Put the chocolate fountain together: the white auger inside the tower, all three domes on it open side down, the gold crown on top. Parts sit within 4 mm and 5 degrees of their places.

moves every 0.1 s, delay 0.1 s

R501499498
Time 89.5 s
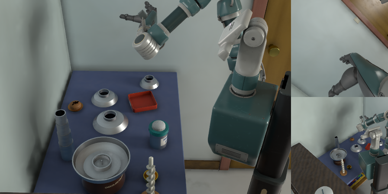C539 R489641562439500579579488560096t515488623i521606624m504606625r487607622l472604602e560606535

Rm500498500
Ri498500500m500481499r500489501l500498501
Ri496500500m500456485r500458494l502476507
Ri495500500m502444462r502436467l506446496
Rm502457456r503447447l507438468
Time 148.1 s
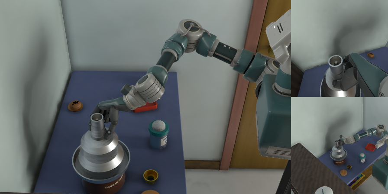C539 R460699456463577448419501559032t514515624i515578625m507545563r490542556l478541551e538657540

R501505499
R501505499
R501504499
hold
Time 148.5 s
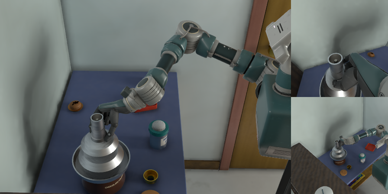C539 R460701456463577448419501559032t515515624i515578625m507545563r490542556l478541551e537657540

hold
R501501499500500499500
hold
R501501499500500500500
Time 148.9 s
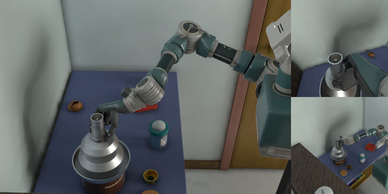C539 R460701456463577448419501559032t515515625i515578625m507545563r490542556l478541551e537658540

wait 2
R501500499t500506499i500494499
Rt499500500i500499500
R501499499t500499500i500501500
Rt500499500i500502500
R502498500t500498500i500502500
Rt500497500i500503500
R504496503t500493500i500507500m500499504r500500503l500499502
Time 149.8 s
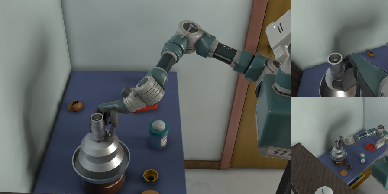C539 R461701457463577448419501559035t515513624i515580625m507545563r490542556l478541551e538658540

R507493508t500495500i500506500m500500506r500499504l501497503
R514490519m500500506r501497504l501498505
R519490530m500500506r500499505
R521494539m500499505
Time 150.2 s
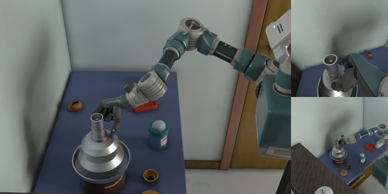C539 R465698463463577448419501559044t515507625i515586625m507545569r490540560l479539555e543656549

R521500544500501500500m500499504r500500504l500500502
R520504542500507499500r500500502l500500502e524501532
R518506537500513499500m500500501r500500502e518498520
R517508534501517499500r500500502l501500502
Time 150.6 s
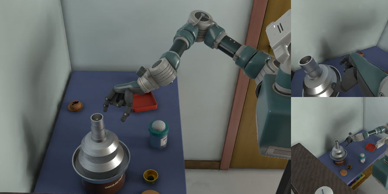C539 R472698480461577449422502563044t515507624i515587625m507544573r490540564l478539558e551656561

R517510537501518499500
R518511541501518499500
R519513544500518499500
R518514545500518499500
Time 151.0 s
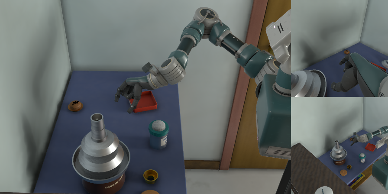C539 R480702500449578463443502582044t515507624i515587625m506544574r490540566l479539560e559658570

R518514545501517499500e519506517
R518514545501517499500e521505518
R518514545501516499500
R518515545500516499500
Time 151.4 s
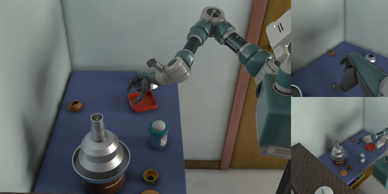C539 R487708518442578476463502593044t515507624i515587625m506544574r490540566l479539560e566660575

R518515546500516499500
R518515545501516499500
R518515545501516499500
R517514545501516499500e523509512
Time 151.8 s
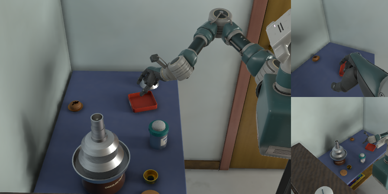C539 R495716541439579492489502599044t515507624i515587625m506544574r490540566l479539560e579667584

R517514546501516499500e523506510
R517515545500517499500
R516515544500518499500
R515515543501519499500
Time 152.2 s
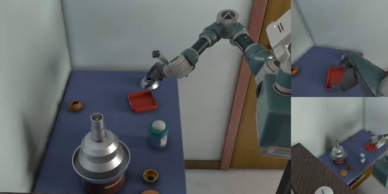C539 R503722562440580507514502599044t515507624i515587625m506544574r490540566l479539560e588670588

R514515540501519499500
R512515537501518499500
R510514534500517499500
R509514533500515499500
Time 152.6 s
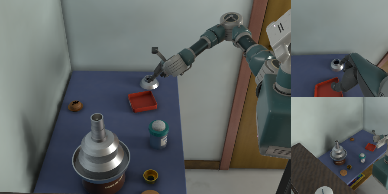C539 R508729580446581523540501591044t515507624i515587625m506544574r490540566l479539560e590673589

R508516532501511500500
R505518531501508500500e503504501
R503518528500507500500
R499515519500505500500
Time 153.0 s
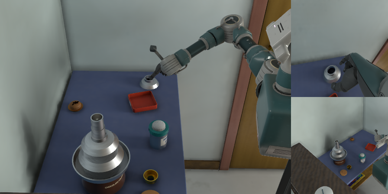C539 R511736595450581532555500584044t515507624i515587625m506544574r490540566l479539560e592675589

R498511510500504500500
R498505503
hold
hold
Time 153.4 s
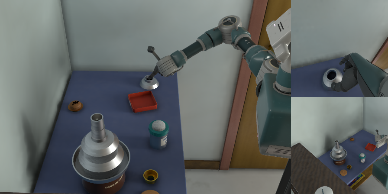C539 R510741599452581534559501581044t515507624i515587625m506544574r490540566l479539560e590676589

hold
hold
R497505501501500499500
R493511504
R491513505
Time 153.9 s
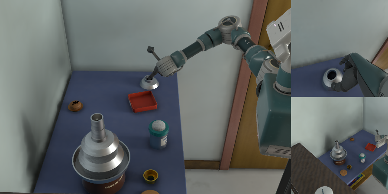C539 R509743600453581535558500581044t515507624i515587625m506544574r490540566l479539560e588677588

R493512504
R494511503
R495509504
R496508503
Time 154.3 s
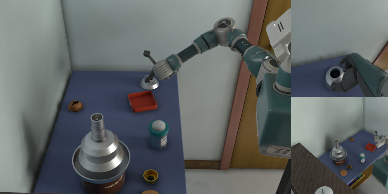C539 R506747602453581535559499581044t515507624i515587625m506544574r490540566l479539560e585678587

R496507502
R498503501
hold
hold
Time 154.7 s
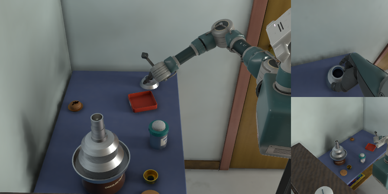C539 R504751604453581535559499581044t515507624i515587625m506544574r490540566l479539560e583679587

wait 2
Rt500504500i500494500
hold
Rt500504500
Rt500504500i500495500
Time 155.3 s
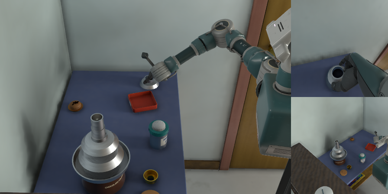C539 R504751604453581535559500581039t515509624i515582625m506544574r490540566l479539560e583679587

Ri500495500
Rt500503500i500495500
Rt500504500i500495500
Rt500504500i500495500
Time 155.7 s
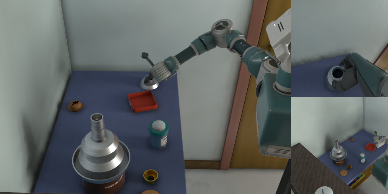C539 R504751604453581535559500581031t515513624i515576625m506544574r490540566l479539560e583679587

Rt500499500i500499500
Rt501504500i501496500r500500499
Rt501509499i501492499m500500497r500500497l500500498
Rt501513498i501489498
Rm500500497r500500497l501500497
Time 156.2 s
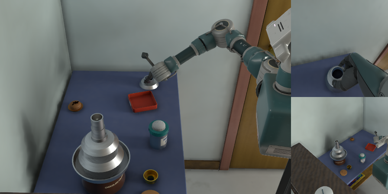C539 R504751604453581535559500581029t515515624i515574625m507544572r490540564l479539558e583679587

Rt500513499i501487498m500500497r500500497l501501497
Rt500512499m500500497r500500497
Rm500500497r500500497l500500498
Rm500500497r500500497l500500498
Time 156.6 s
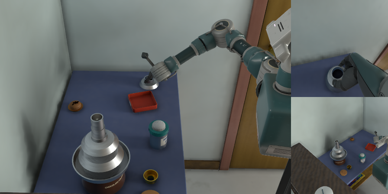C539 R504750604453581535559499581029t515515625i515574626m507544569r490540561l479540555e583679587

R500495498
R500488497500499500500t501513498m500500497r500501497l500501498
R498478490500497500500
R495469479500496500500
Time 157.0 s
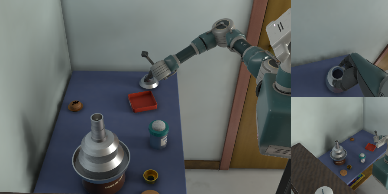C539 R503746602452581534557500582029t515516624i515574626m507544565r490541558l479540553e584678587

R492466468500496500500m500501498r499501499l500501499e494486497
R489467461501496500500
R489468459501492500500
R489470459500487500500r500501499l500501499
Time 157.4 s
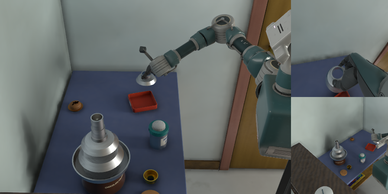C539 R499733589450581531552499586029t515516624i515574626m507545563r490542557l478541552e582674586

R489472459500483500500
R489472458500483500500
R488472456500484500500
R487473455500484500500
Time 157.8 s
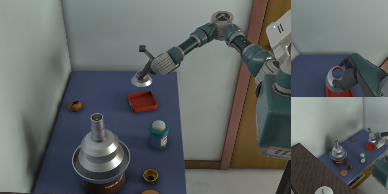C539 R494720568444581517527499596029t515516624i515574626m507545563r490542556l478542551e578668584

R487474455500485500500e486486491
R488474455500486500500e486483490
R488474455500487500500
R488475454499487500500
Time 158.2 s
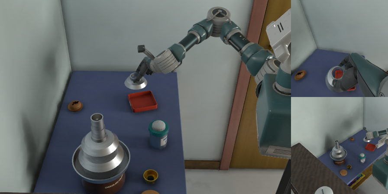C539 R488710551442581506509499600029t515516624i515574626m507545563r490542556l478542551e573663580

R487474454499488500500
R487474455500488501500
R487475454500488501500
R487475454500488500500
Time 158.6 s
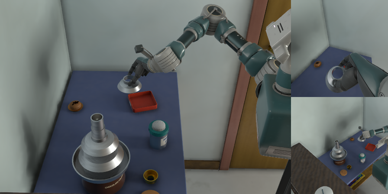C539 R482699531442581495490499600029t515516624i515574626m507545563r490542556l478542551e565657573

R487475454500488500500
R488475454500488500500e484484478
R488475455500488500500
R487474455500488501500
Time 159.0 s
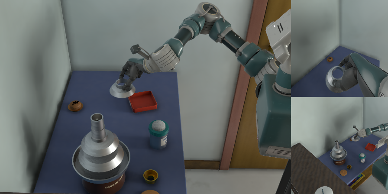C539 R476687509444581484471499596029t515516624i515574626m507545563r490542556l478542551e555649561

R487475454500488501500
R487475454500489500500
R487475454500489500500
R487474454500488501500
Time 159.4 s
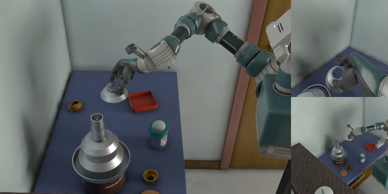C539 R470677489448581474455499589029t515516624i515574626m507545563r490542556l478542551e548644550

R487475455500488500500
R487475455500488500500
R487479455499487501500
R488484457499487501500
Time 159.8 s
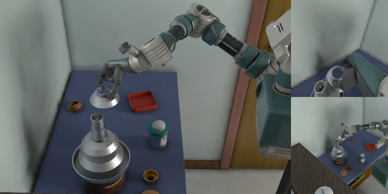C539 R465668472453582466441499581029t515516624i515574626m507545563r490542556l478542551e544641540

R490496464500489501500
R493511472500494500500
R496521482500497500500
R499523491
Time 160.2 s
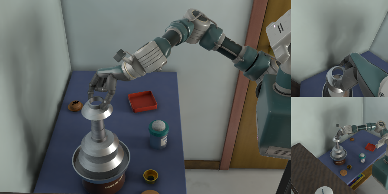C539 R460670457458582460431500572029t515516624i515574626m507545563r490542556l478542551e539643530

R501520497
R501515500
R501508500
R501503499
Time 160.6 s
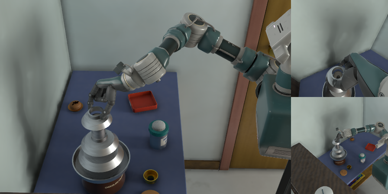C539 R460677456458581460430499572029t515516624i515574626m507545563r490542556l478542551e538646530

hold
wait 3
R502501499
R502503499500500501500
R502505499
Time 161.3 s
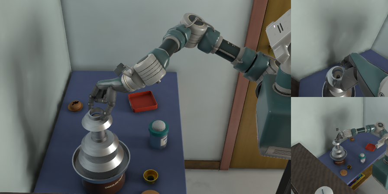C539 R460677456458581460430499572029t515516624i515574626m507545563r490542556l478542551e538646531

R501505499
R501505499
R501505499
R501505499
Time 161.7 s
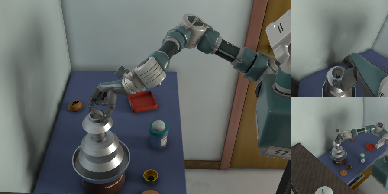C539 R460680456457581460430499572029t515516624i515574626m507545563r490542556l478542551e538647531

R501505499
R501505499
R501505499
R501505499
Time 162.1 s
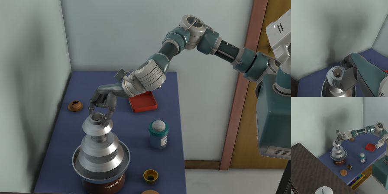C539 R460682456457581460430499572029t515516624i515574626m507545563r490542556l478542551e537648531

R501505499
R501505499
R501505499
R501505499
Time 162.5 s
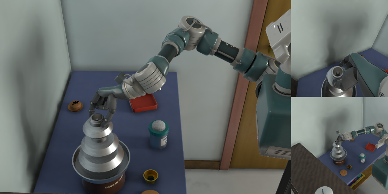C539 R460685457457581460430499572029t515516624i515574626m507545563r490542556l478542551e537649531

R501505499t502512498r500501500
R501505499
R501505499
R501505499
